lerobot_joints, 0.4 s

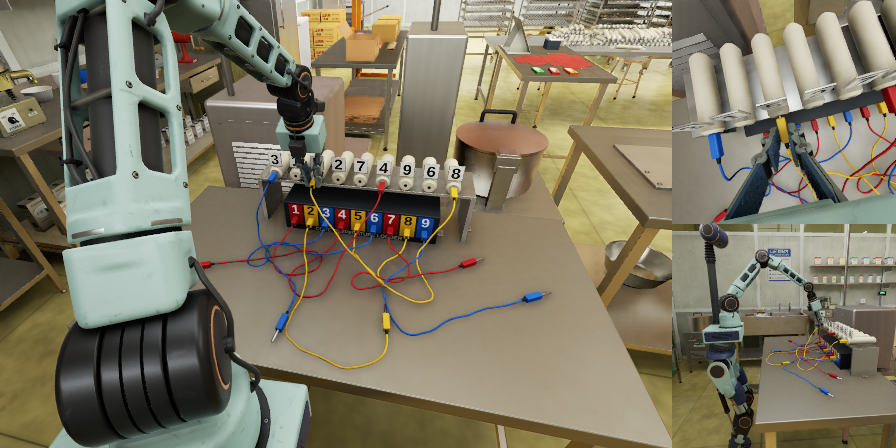R joints -23 36 -30 96 28 35 -16, 641 -1 1032, 34 -3 -94, -8 -100 0, 15. Torso joints 425. Base. Camera -110 -181 1465, 79 13 -60, 14 -99 -3
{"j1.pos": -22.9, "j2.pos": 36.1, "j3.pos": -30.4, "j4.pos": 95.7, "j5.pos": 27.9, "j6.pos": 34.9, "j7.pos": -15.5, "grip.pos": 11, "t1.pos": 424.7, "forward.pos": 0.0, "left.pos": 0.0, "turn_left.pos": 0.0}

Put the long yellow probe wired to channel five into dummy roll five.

{"j1.pos": -22.4, "j2.pos": 38.6, "j3.pos": -31.0, "j4.pos": 92.0, "j5.pos": 29.9, "j6.pos": 35.2, "j7.pos": -16.4, "grip.pos": 0, "t1.pos": 423.8, "forward.pos": 0.2, "left.pos": 0.0, "turn_left.pos": 0.0}
